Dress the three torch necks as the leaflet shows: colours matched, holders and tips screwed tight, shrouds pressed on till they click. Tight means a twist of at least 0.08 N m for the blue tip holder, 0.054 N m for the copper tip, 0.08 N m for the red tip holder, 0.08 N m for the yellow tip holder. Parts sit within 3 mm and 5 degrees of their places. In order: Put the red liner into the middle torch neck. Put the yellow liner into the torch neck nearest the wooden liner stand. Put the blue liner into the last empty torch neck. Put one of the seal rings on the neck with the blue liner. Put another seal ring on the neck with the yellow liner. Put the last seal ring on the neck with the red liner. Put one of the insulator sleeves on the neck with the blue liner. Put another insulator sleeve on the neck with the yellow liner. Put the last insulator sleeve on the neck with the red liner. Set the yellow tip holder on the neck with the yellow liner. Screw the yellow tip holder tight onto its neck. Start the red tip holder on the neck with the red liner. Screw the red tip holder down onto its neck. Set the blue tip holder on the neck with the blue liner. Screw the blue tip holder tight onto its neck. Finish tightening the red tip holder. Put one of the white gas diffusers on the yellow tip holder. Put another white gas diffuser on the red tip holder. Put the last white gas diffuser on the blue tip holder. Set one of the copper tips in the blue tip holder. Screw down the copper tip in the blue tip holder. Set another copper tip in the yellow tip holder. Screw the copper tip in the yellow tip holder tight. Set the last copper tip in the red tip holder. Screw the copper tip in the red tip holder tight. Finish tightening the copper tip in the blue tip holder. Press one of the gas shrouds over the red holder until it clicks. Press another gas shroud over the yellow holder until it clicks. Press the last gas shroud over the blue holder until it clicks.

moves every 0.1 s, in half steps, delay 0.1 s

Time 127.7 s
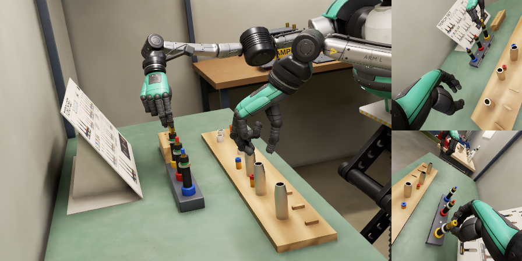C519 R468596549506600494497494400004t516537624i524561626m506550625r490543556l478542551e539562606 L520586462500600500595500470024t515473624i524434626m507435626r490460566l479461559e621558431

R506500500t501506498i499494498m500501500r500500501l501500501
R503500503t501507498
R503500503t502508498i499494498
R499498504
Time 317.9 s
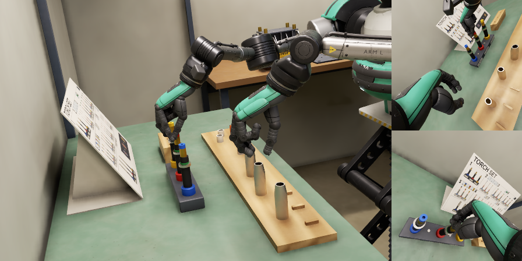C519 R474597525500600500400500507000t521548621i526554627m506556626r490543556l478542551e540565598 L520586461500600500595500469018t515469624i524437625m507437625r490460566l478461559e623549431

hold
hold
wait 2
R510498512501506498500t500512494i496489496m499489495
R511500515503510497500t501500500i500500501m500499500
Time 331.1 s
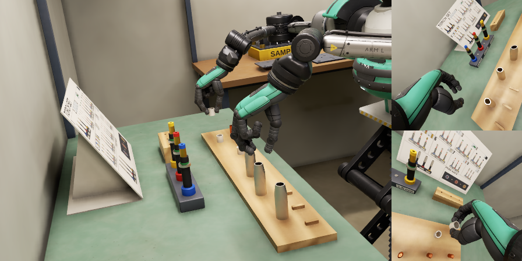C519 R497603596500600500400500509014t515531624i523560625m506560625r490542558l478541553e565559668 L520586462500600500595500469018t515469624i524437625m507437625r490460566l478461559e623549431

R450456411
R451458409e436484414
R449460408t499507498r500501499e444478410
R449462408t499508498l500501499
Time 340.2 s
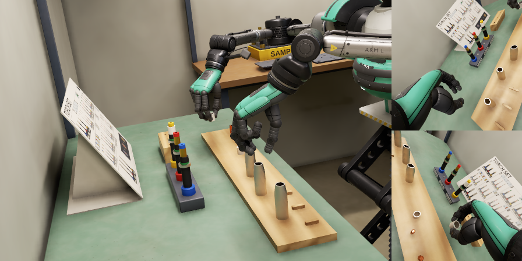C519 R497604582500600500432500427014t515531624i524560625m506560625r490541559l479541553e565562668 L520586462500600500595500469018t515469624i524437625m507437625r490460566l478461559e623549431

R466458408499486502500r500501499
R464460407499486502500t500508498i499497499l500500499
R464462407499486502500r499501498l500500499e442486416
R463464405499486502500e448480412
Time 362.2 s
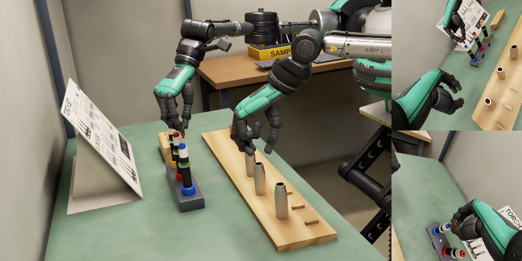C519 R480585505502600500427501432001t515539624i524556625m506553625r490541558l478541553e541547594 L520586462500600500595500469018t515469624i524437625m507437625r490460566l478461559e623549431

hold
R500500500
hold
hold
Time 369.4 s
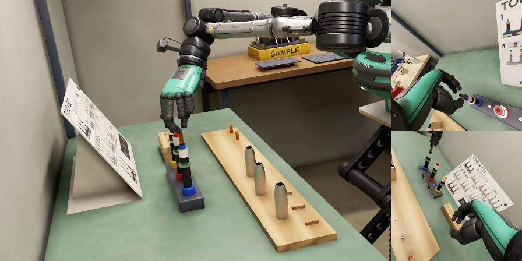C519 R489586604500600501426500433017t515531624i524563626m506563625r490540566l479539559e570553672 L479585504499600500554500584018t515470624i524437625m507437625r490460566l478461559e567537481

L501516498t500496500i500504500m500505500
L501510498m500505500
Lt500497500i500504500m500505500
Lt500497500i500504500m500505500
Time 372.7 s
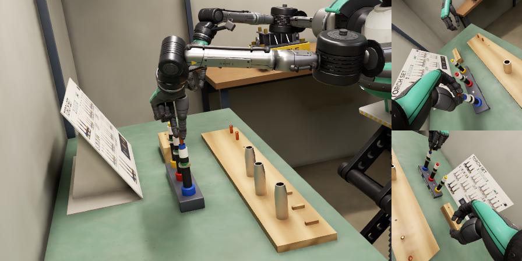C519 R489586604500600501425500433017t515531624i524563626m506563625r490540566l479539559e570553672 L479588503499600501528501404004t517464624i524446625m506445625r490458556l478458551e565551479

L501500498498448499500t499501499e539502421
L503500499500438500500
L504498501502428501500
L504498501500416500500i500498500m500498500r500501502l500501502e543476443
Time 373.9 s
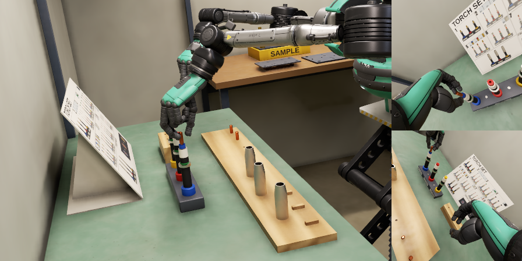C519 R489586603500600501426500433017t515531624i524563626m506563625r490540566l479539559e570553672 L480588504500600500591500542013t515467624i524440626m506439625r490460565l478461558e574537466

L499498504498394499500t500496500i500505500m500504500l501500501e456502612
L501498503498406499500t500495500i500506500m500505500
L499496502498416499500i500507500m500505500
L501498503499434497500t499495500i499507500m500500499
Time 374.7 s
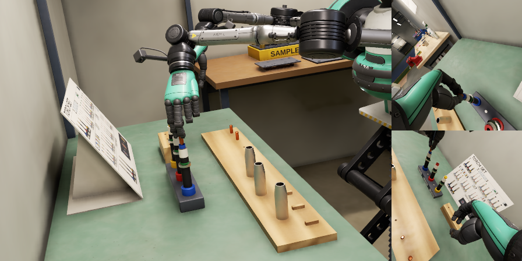C519 R489586604500600501426500433017t515531624i524563626m506563625r490540566l479539559e570554672 L479588504500600500509500600002t515461624i524447625m507442626r490460566l479461559e562542500

Lt501493497m500506497r500500497
Lt500493498r500500497l501499498
L502498501500514500500t500491497i498505499m500507497l501499498
L502500501500542500500t500494498i499504499m500506498r500500497l501499498
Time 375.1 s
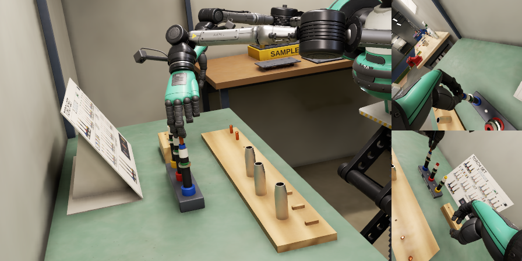C519 R489586603500600501425500433017t515531624i524563626m506563625r490540566l479539559e570554672 L479588504500600500509500600000t516460623i524448625m506443625r490460562l479460556e562542500

L504500500500564500500r500500497l500500498
L504500500501580498500m500506497l500500498
L503502499501594498500t499493497r500499498l500500498
L503502499503604499500t499491497i498504498m499507497r500499498l500499498e544494395
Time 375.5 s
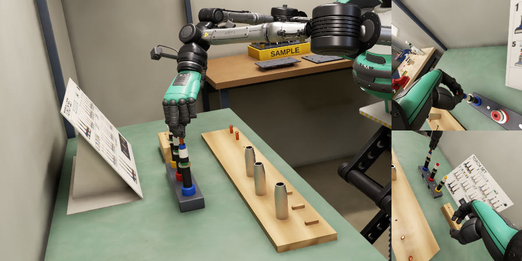C519 R489586603500600500426500433017t515531624i524563626m506563625r490540566l479539559e570554672 L480588504500600499549500587000t516460624i524448625m506444625r490460559l479460553e566538483

L504502500503608499500t500489496i498505498
L504502500502608501500m500507496r500499499
L503502499502608501500m500508496l500499499e536526434
L501502498503606499500t501489496m500507497r499499499
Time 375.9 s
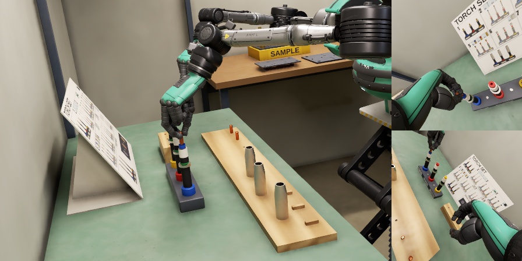C519 R489586603500600500425500433017t515531624i524563626m506563625r490540566l479539559e570554672 L480588504500600499596500529000t516459623i524448625m505444625r490459557l479459551e575539464

L500502500503602499500r499499499
L498502499502600501500
L498502499502598501500
L497502501500596500500
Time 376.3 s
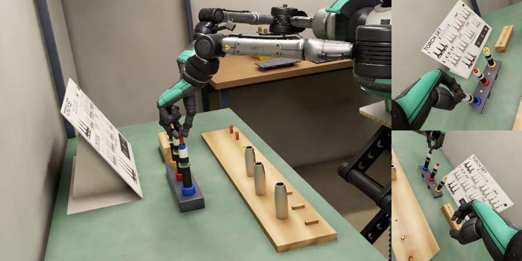C519 R489586603500600501426500433017t515531624i524563626m506563625r490540566l479539559e570553672 L480588503500600499590500456000t516459623i523449625m505444625r490458556l478458551e577547458

L497502501500584500500
L497502501501572498500
R499500502 L496502500501566498500r500499500
L497500503501548498500t500491497i499503499m500504498r500500501l500501501
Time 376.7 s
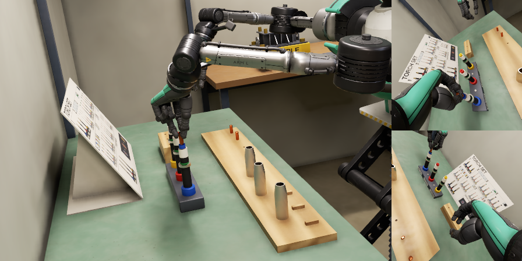C519 R489586603500600501425500433017t515531624i524563626m506563625r490540566l479539559e570553672 L480588503499600500549500413000t516460624i523449625m505445625r490458556l478458551e570552468

L499500504500526500500t499499499i500497500m501499499r500499504l501502504
L499502504498508499500t498505500i501492500m501495500r500501505l501501505
L499502502498494499500t498506501i501491501m501494501r500502508l501502507
L500502500498472499500i500492500m500495501e521500446
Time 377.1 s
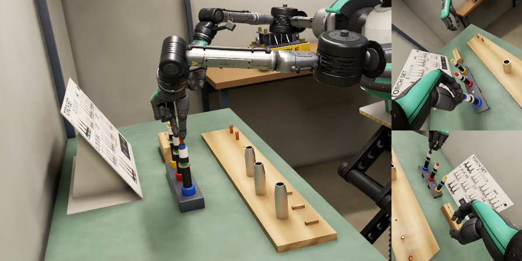C519 R489586603500600501426500433017t515531624i524563626m506563625r490540566l479539559e570553672 L480588503499600501527501404004t517463624i524446625m506444624r490458559l479460554e565551479

L503500499498452499500t498503500i500497500r500501504
L504500500500440500500t500501500m499500500r500500502l500500502
L504500500500430500500t500500499i500501500m500501500l500500501
L504498501500416500500t500499500
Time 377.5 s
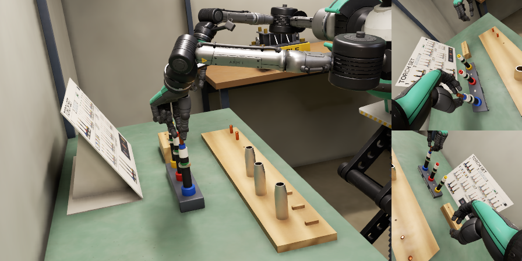C519 R489586604500600500425500433017t515531624i524563626m506563625r490540566l479539559e570553672 L479588503499600499554500416014t515468624i524439625m506439625r490460566l479461559e571551466

L503498503500406500500t500499500e535460460
L502500505502402501500
L501498503501402503500
L501498503499398502500
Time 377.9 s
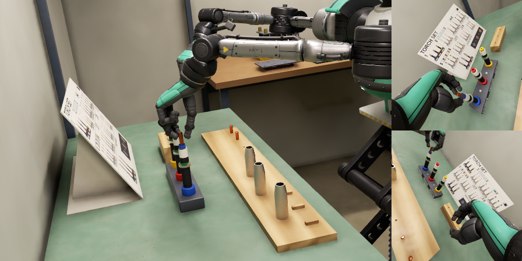C519 R489586604500600500425500433017t515531624i524563626m506563625r490540566l479539559e570553672 L480588504500600499594500465012t515467624i524440625m506440625r490460566l479461560e578545458

L499498502500394500500
L499498504500392500500e464466566
L499498504498390499500
L497496503498390499500
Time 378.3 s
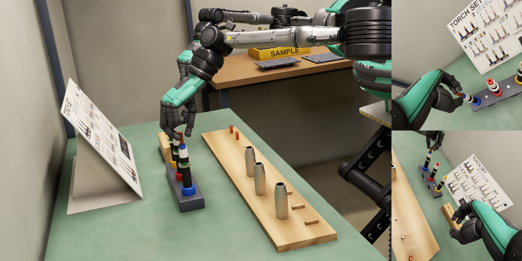C519 R489586603500600501426500433017t515531624i524563626m506563625r490540566l479539559e570553672 L480588504500600501592500538012t515467624i524440625m506440625r490460566l479461560e574538465

L499502502498392499500t500497500i500501500m500503500
L499500502498402499500t500495500i500504500m500505500e460514611
L499498504498414499500t500495500m500505500
L500496504498430499500t500495500i500504500m500503500
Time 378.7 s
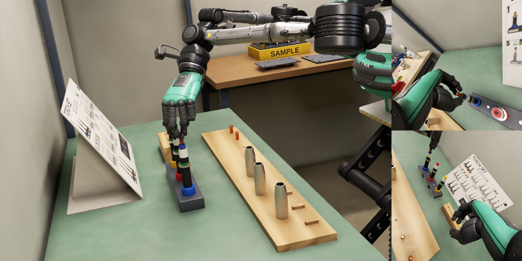C519 R489586604500600501426500433017t515531624i524563626m506563625r490540566l479539559e570553672 L479588504499600500541500591008t515464624i524441625m506442625r490460566l479461560e565538485

L504498506499460497500t500500499i500504501m500500499
L505500504501486498500t500501500i500504501
Li500505500
Lt501495499i499502499m500505499
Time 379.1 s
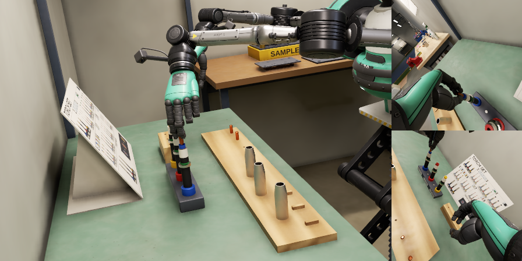C519 R489586604500600500426500433017t515531624i524563626m506563625r490540566l479539559e570553672 L479588504500600499510501599005t515463624i524445626m506442626r490460566l479461560e562542500

Lt501489497i498503497m500506498r500500498l500500498
Lt502485495i498505497m499508497r500500497l501500497
L501500503501522498500t501489496m499507497
L502500501501552498500t501492497i499505498m499506497r500500497l501499497
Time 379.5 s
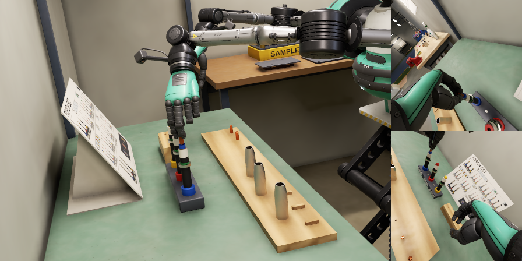C519 R489586604500600501425500433017t515531624i524563626m506563625r490540566l479539559e570553672 L479588504500600500510500599000t515460624i524446625m506443626r490460564l479461558e562542500

L504500500500572500500t500494498m500507497r500500497
L503500499500588500500l500500498
L503502499501600498500t499492497r500500497l500500498
L503502499503606499500t500490496l500500498e545498397
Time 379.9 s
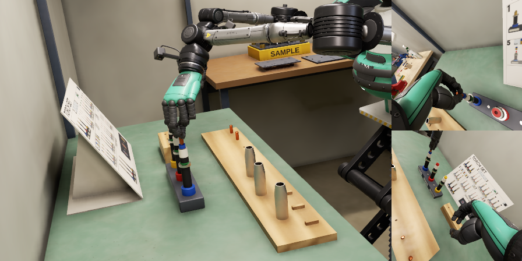C519 R489586604500600500426500433017t515531624i524563626m506563625r490540566l479539559e570553672 L480588504500600499555501584000t516460624i524447625m506444625r490460561l479460555e566538481

L503502499503606499500t500489496i499505498m500507497r500499497l500499498
L502502501503608499500t500488496l500499498
L502502501503608499500t499489496i498505498r500499498e533528442
L500502500503604499500r500499498l500499498
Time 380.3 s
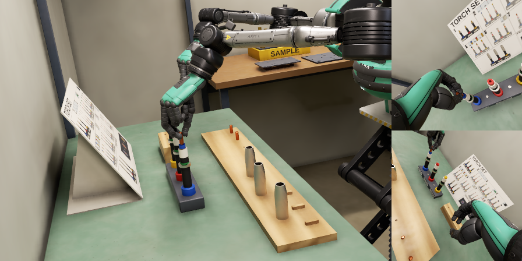C519 R489586603500600500426500433017t515531624i524563626m506563625r490540566l479539559e570553672 L480588504500600499598500521000t516459624i524447625m506444625r490459558l478460553e575540462

L499502502500600500500
L499504502500598500500
L497502501503598499500t499488496r499498499
L497502503503592499500
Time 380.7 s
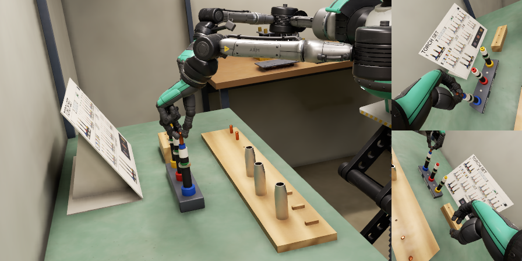C519 R489586603500600501426500433017t515531624i524563626m506563625r490540566l479539559e570553672 L480588503499600498587500450000t516460624i523447625m506445625r490458556l478459551e577548458

L497502503501580498500
L497502503501572498500t499487495i499503499
L499502504501560498500t499492497i500502499m500504498
L499502504500538500500t500499500i500501500m500501500
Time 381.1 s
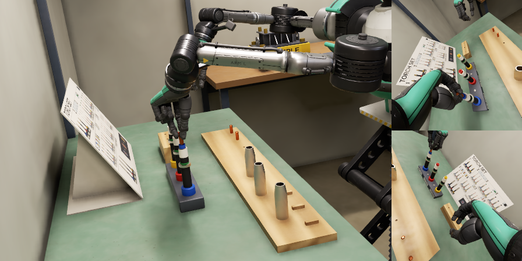C519 R489586603500600501425500433017t515531624i524563626m506563625r490540566l479539559e570553672 L480588503499600500544500410000t516461624i523448624m506445625r489457556l478458551e569552470

L500502506498518499500t500501500i500499500m500499500
L500502504499502497500t500501500i500498500m500498500
L499502502499484497500t500501499i500497500m500496500
L500502500498456499500t500500499i500497500m500496500e530502426
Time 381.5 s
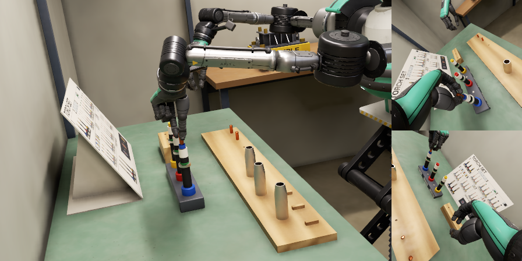C519 R489586604500600501425500433017t515531624i524563626m506563625r490540566l479539559e570553672 L480588504499600500528501404004t516465625i523447625m506445625r489457556l478458551e565551479

L502502501500436500500t499501499i500497500
L506500500502426501500
L506498502500416500500
L503498503500406500500i500499500r500501502l500501501e535464458
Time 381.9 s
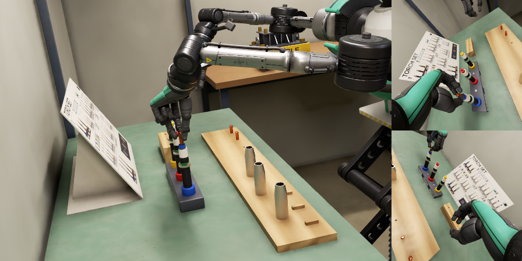C519 R489586604500600501425500433017t515531624i524563626m506563625r490540566l479539559e570553672 L479589503499600499563500423009t515466624i523443624m506441625r489457556l478458551e573551463

L502500505500402500500i500498500m500499500r500502504l500501504
L502500505500402500500i500498501r501504505l501502506
L500498504499398502500i500498501r500501506e493454523
L499498504499394502500r500500504l501501504
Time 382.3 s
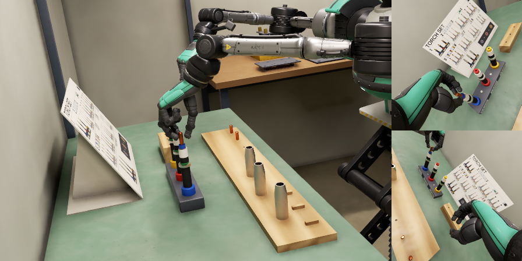C519 R489586604500600500425500433017t515531624i524563626m506563625r490540566l479539559e570553672 L480589504501600499598499480011t515466624i523441625m506440625r490459559l478460554e577544458

L499498502499392502500r500499503
L499498502498390499500r500500502e456476582
L497496501498390499500
L497496503498392499500t500499500i500502500m500502500r500500502l500500502
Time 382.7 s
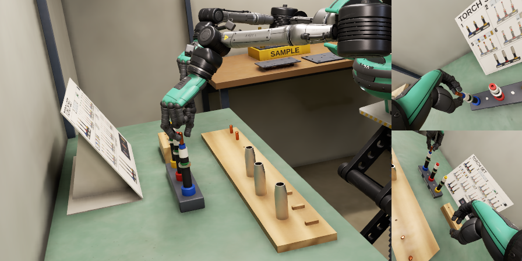C519 R489586604500600501425500433017t515531624i524563626m506563625r490540566l479539559e570553672 L480589504500600500584500554011t515466624i523441625m506439625r490459564l479461558e572537469

L499500504498402499500t500497500i500505500m500504500
L500500504498414499500m500504500l500500501
L501498503499428497500t500497501i500505500m500499500
L505500504501454498500t500497501i500505500
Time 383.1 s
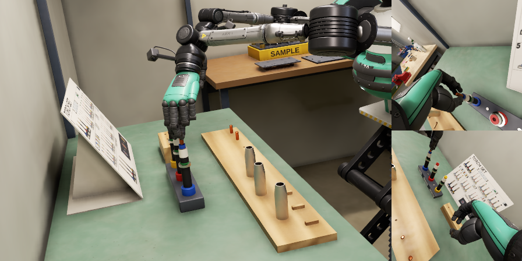C519 R489586604500600501426500433017t515531624i524563626m506563625r490540566l479539559e570553672 L479588504499600500529500596006t515464624i524444625m506442626r490459566l478461560e563540491

Lt500496500
Lt500494500
Lt500495498i499504498m500503499
L502500501501504498500t501492497i498506498m500505498r500500498l501500498
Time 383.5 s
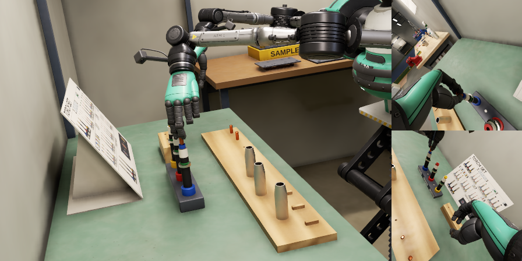C519 R489586604500600501426500433017t515531624i524563626m506563625r490540566l479539559e570553672 L479588505500600500510500600002t515460625i524447626m506440625r490459566l478461560e562543500

L500500500499530497500t501491496i499505498m500506498r500500497
L503500499500558500500t500494498i500502500m500504499l501500497
L503500497500574500500t500494498i500502499m500505498r500500497e529468395
L503500497503588499500t500492497i499502499m500505498r500500497l501500497
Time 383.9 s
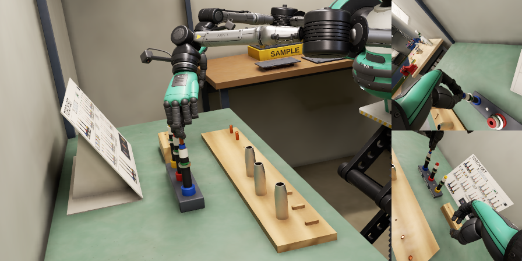C519 R489586604500600500425500433017t515531624i524563626m506563625r490540566l479539559e570553672 L479588505501600499530500595000t516458624i523452624m506441625r490459563l479461558e563541491

L503500499501602498500t500490496i499503498m500505498
L501500498503608499500t500489496r500500497l500500498
L501500498503610499500i499504498m500506497l500500498e547510411
L501500498502610501500r500499497l500500498
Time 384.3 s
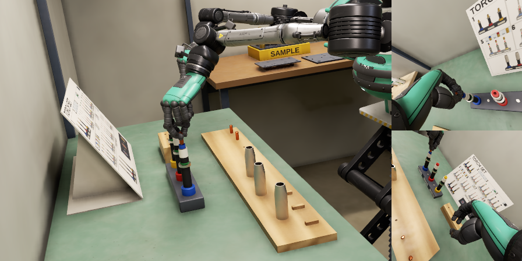C519 R489586604500600500426500433017t515531624i524563626m506563625r490540566l479539559e570554672 L480588504501600499584500554000t516458624i523452624m506442625r490460560l479461555e571538470

L499500497502608501500t501488496l500499498
L498500499502604501500r500499498
L498500499502600501500
L497500501502598501500
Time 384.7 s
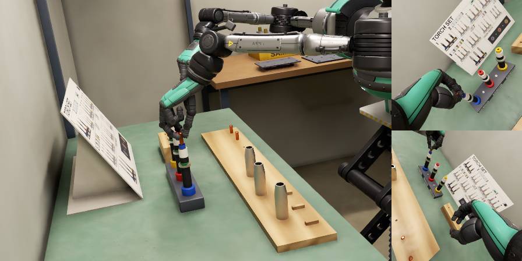C519 R489586603500600501426500433017t515531624i524563626m506563625r490540566l479539559e570553672 L480588504500600498598499480000t515458624i524451624m506442625r490459557l479460552e578544458

L496500500503598499500m500506498r499499499l500499499
L495500502503592499500e461522552
L496500505503580499500
L496498505500572500500t500488495m500504498r500499499
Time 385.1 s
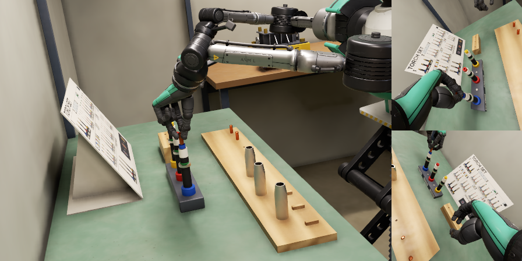C519 R489586603500600501426500433017t515531624i524563626m506563625r490540566l479539559e570553672 L480588503499600499563500422000t516459624i523452624m506443625r490458556l478459551e573551463

L498500506500556500500t500494498i499502499m500502499
L500500506501532498500t499500500i500499500m500499500r500501500
Lt500501500r500501500
L500500506501498498500t500501500i500497500m500497500
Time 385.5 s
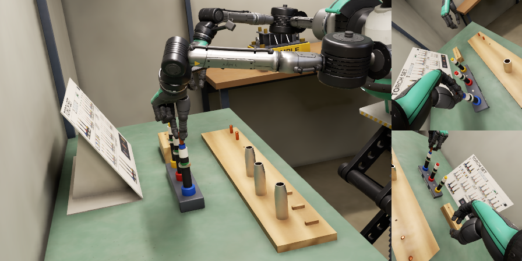C519 R489586603500600501426500433017t515531624i524563626m506563625r490540566l479539559e570554672 L480588503499600500528500404000t516460624i523453624m505443625r490458556l478459551e566552477

L499500504500476500500t500501499i501496500m500497500
L499500502498450499500t500502499i501494501m500496500
L501500503500432500500t499504499i502488502m500496500r500501504l500501501e544494418
L500500504500420500500t499505500i502487503m501499501l501502505
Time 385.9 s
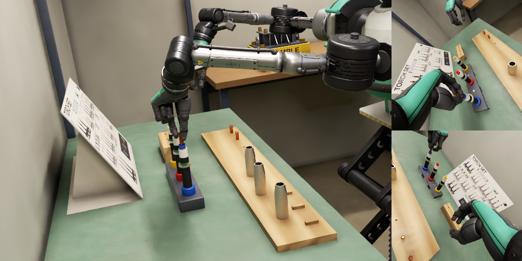C519 R489586604500600500425500433017t515531624i524563626m506563625r490540566l479539559e570554672 L480588503499600499543500410003t516463624i523451623m505440625r490458556l478459551e569552470

L503500503500410500500t499503500i500489501r500501507l500501504
L503500503502404501500i499497500m501502500l500501503
L503498503502402501500i499501500r500501503l500500502e518454486
L501498503500400500500m500501500r500500502
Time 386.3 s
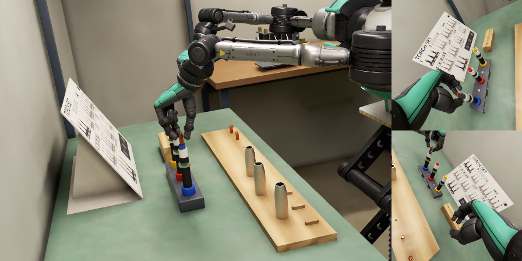C519 R489586604500600500425500433017t515531624i524563626m506563625r490540566l479539559e570553672 L480589504500600499588499452014t515467624i524437625m506439625r490460563l478461555e577548458

L501500503500396500500r500500502l501500502
L499498504499394502500
L499498502497392501500r500500502l500500502e464470568
L499498502498390499500r500500501l500500502
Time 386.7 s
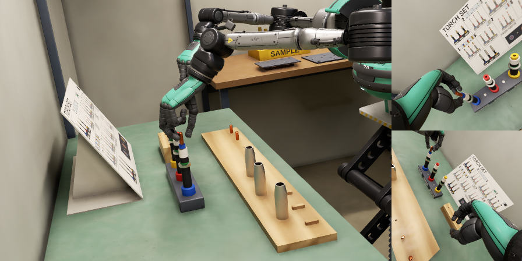C519 R489586604500600501425500433017t515531624i524563626m506563625r490540566l479539559e570553672 L480589504500600500597500524013t515467624i524439625m506439626r490460565l479461558e575539463

L497496501498390499500
L499498504498394499500t500497500i500504500m500504500e453506613
L499500504498406499500t500496500i500505500m500505500
L499498502498418499500i500505500m500506500
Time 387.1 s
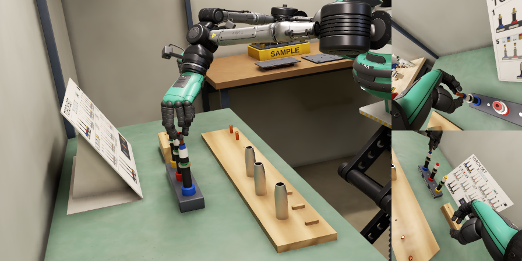C519 R489586604500600501425500433017t515531624i524563626m506563625r490540566l479539559e570553672 L479588504500600500553500585012t515467624i524440625m506440626r490460566l478461559e566538481

L501500503499436497500t500496500i500506500m500500499
L505500504499464497500i500506500
Lt500496500
L504500501t500496500
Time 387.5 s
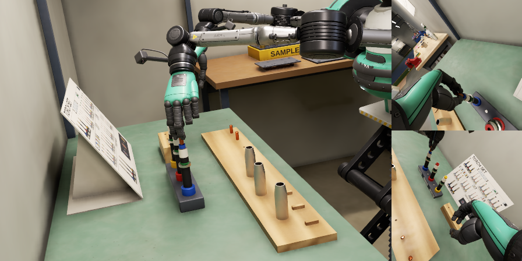C519 R489586604500600501426500433017t515531624i524563626m506563625r490540566l479539559e570553672 L479588504500600500511500599004t515462624i524447626m507441626r490460566l478461559e562543500

Lt500500499i499503499
Lt500495498i498506498m500504499r500500499l500500499
L502500501500510500500t501490496i497508497m499506498r500500497l501500497
L502500501503540499500t501487495i497509496m499507497
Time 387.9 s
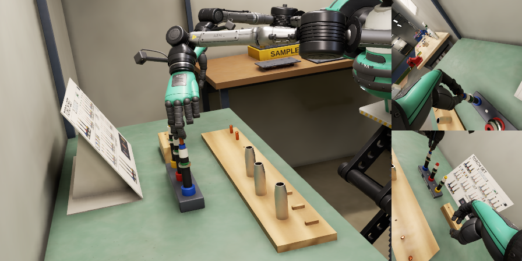C519 R489586604500600501425500433017t515531624i524563626m506563625r490540566l479539559e570553672 L479588504501600499510501600002t515461624i525448626m507441625r490460566l478461559e562543500

L504500500503566499500t501490496i498506497m499506497r500500497l501499497
L505500498503582499500t500494498m500505498r500500497l501499498
L503500497503594499500t501491497i499503499l500500498
L501500496503604499500t500490497m500505498r500500497l500500498e543490397
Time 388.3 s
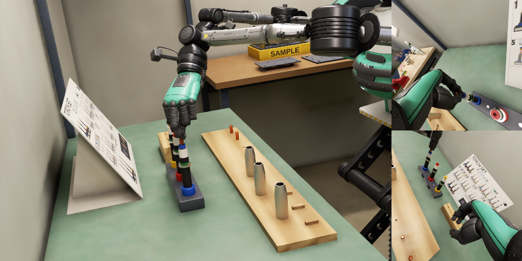C519 R489586604500600500425500433017t515531624i524563626m506563625r490540566l479539559e570553672 L480588505501600500549500587000t516458623i523453624m506443625r490460562l479460556e565539483

L501500496503608499500i499504499l500500498
L501500498503608499500r500499497l500499498
L499500497502610501500t501490496m500506497l500499498
L499500497502608501500t501489496r500499498e527532452
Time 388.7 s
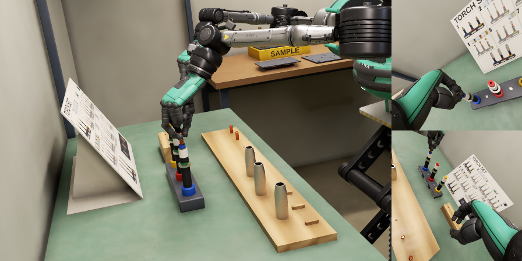C519 R489586604500600500426500433017t515531624i524563626m506563625r490540566l479539559e570553672 L480588504502600499595498530000t516458623i523453625m505443625r490460559l479460553e574540464

L498500499502602501500
L496500500503598499500r500499499l500499499
L496500500503598499500
L497500501504596501500
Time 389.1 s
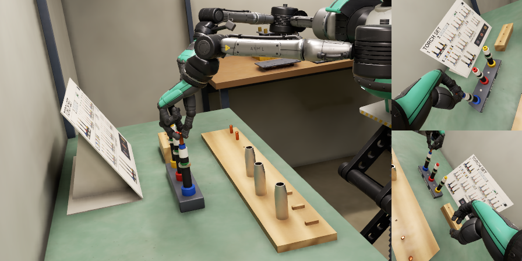C519 R489586603500600501426500433017t515531624i524563626m506563625r490540566l479539559e570553672 L480588503501600498590498457000t515458624i523453624m505443624r490459557l478459552e577547458

L497500503504584501500r499499499
L497500503501572498500
L496500505501566498500
L498498506501548498500t500492497i499501500m500504499r500500501l500500501
